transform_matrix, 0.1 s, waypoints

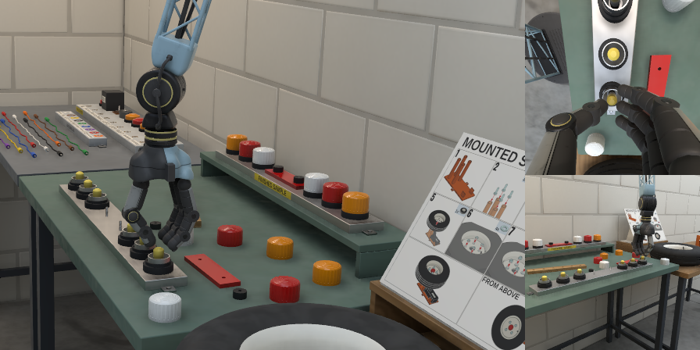R 400 -223 940, 1 0 -100, 96 -28 1, 13, tips 0 -20 176, 30 17 178, 0 17 178, -30 17 178. Camera -478 -1518 1448, 64 73 -24, 76 -65 5
matrix: 0.280 0.960 0.008 0.400 0.960 -0.280 0.002 -0.223 0.004 0.007 -1.000 0.940; gripper: 0.013; thumb: 0.000 -0.020 0.176; index: 0.030 0.017 0.178; middle: 0.000 0.017 0.178; ring: -0.030 0.017 0.178

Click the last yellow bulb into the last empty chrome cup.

matrix: 0.273 0.962 0.009 0.400 0.962 -0.273 0.002 -0.223 0.004 0.008 -1.000 0.939; gripper: 0.008; thumb: 0.000 -0.016 0.176; index: 0.030 0.014 0.178; middle: 0.000 0.013 0.178; ring: -0.030 0.014 0.178
